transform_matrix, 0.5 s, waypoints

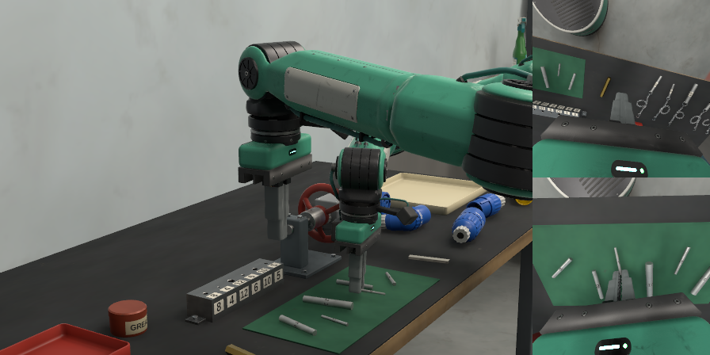R 473 -122 29, 3 -2 -100, 41 91 0, 4. L 610 219 233, 0 -1 -100, 51 86 -1, 0. Camera 610 1302 559, 1 -97 -23, -100 -1 -2
right matrix: -0.910 0.414 0.030 0.473 0.414 0.910 -0.017 -0.122 -0.034 -0.003 -0.999 0.029; gripper: 0.004
left matrix: -0.862 0.506 0.000 0.610 0.506 0.862 -0.007 0.219 -0.003 -0.006 -1.000 0.233; gripper: 0.000

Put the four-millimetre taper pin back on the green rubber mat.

right matrix: -0.910 0.414 0.030 0.473 0.413 0.910 -0.017 -0.122 -0.034 -0.003 -0.999 0.019
left matrix: -0.862 0.506 0.000 0.610 0.506 0.862 -0.006 0.219 -0.003 -0.006 -1.000 0.233
